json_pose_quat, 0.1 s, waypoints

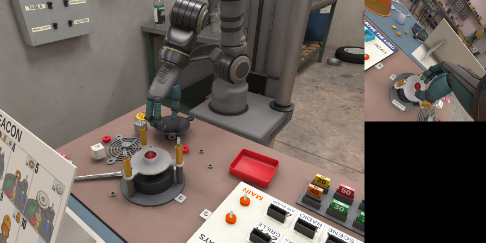R 494 97 173, -10 1 -99, 99 -6 -10, 27, tips 13 20 104, 20 59 105, 5 59 105. Base. Camera 852 441 470, -65 -55 -52, -64 77 -2
{"arm": {"position": [0.494, 0.097, 0.173], "rotation": [0.040, -0.729, -0.683, 0.032], "gripper": 0.027, "thumb": [0.013, 0.020, 0.104], "index": [0.020, 0.059, 0.105], "middle": [0.005, 0.059, 0.105]}, "base": [0.000, 0.000, 0.000]}

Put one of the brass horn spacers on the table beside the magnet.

{"arm": {"position": [0.493, 0.129, 0.138], "rotation": [0.019, -0.717, -0.697, 0.014]}}
